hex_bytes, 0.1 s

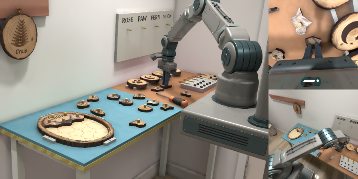R 199 524 1801, -1 100 0, -49 0 87, 9. Base. Camera 1331, 2 30 95, 100 -6 0

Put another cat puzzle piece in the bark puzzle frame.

802802769800800800FEE800800800
